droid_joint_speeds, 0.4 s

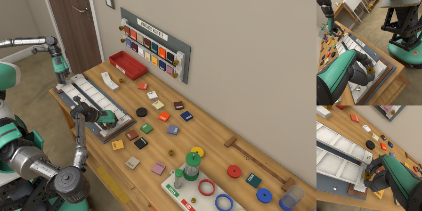R joints 133 78 -115 140 62 -76 75, 451 -229 58, 1 1 -100, 99 -15 0, 17, tips 14 30 124, 24 63 125, 6 60 124, -10 43 56, -22 42 51. L joints 126 67 -113 102 135 -79 -80, 449 228 61, 0 0 -100, 33 94 0, 17, tips 15 -31 124, 24 -63 125, 6 -63 126, -10 -43 56, -22 -41 51. Torso joints 165. Base. Camera 109 -972 1042, 46 51 -73, 74 -68 -1

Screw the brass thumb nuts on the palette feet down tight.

[0.04, -0.95, -0.06, -0.46, 0.67, -1.03, 2.24, 0.99, 0.000, 0.006, 0.000, 0.000, -0.003, 0.000, 0.000, -0.003, -0.001, 0.000, 0.000, 0.000, 0.000, 0.000, 0.000, -0.05, -0.71, -0.04, -0.44, -0.06, -0.97, -1.67, 0.97, 0.002, -0.002, 0.000, 0.001, -0.002, 0.000, 0.000, 0.001, -0.002, 0.000, 0.000, 0.000, 0.000, 0.000, 0.000, -0.005, 0.000, 0.000, 0.000]
